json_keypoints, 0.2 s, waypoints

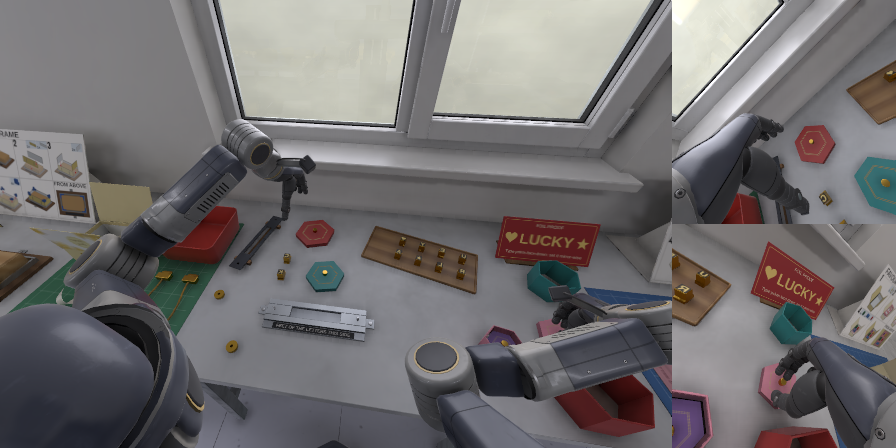R 546 -314 63, 1 1 -100, 98 -21 0, 21, tips 15 29 124, 24 64 126, 6 65 125, -10 40 66, -21 39 59. L 558 347 200, 0 0 -100, -99 -11 0, 96, tips 15 12 123, 21 -106 124, 4 -106 125, -13 -107 122, -28 -104 102. Base. Camera 111 35 605, 68 30 -67, 40 -92 0
{"right": {"points": [545.0, -315.9, 182.7, 525.7, -310.1, 62.6, 565.9, -318.8, 62.7], "thumb": [15.0, 28.5, 124.2], "index": [23.7, 64.5, 125.5], "middle": [6.3, 64.8, 125.5], "ring": [-9.9, 39.9, 65.9], "little": [-21.0, 38.9, 59.4]}, "left": {"points": [558.1, 347.1, 319.7, 500.4, 340.7, 199.7, 615.8, 352.9, 199.6], "thumb": [15.1, 12.0, 123.1], "index": [21.1, -105.7, 124.2], "middle": [4.0, -106.2, 125.3], "ring": [-12.5, -106.9, 121.5], "little": [-28.1, -104.4, 102.2]}, "base": [0.0, 0.0, 0.000]}

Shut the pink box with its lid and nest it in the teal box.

{"right": {"points": [560.5, -335.7, 168.5, 541.1, -330.3, 48.4, 580.8, -340.7, 48.5], "thumb": [14.9, 28.7, 124.2], "index": [23.6, 64.4, 125.5], "middle": [6.3, 65.0, 125.4], "ring": [-10.0, 39.9, 65.8], "little": [-20.6, 38.7, 59.2]}, "left": {"points": [558.3, 346.9, 319.5, 500.5, 340.6, 199.6, 615.8, 352.8, 199.5]}, "base": [0.2, 0.0, 0.000]}
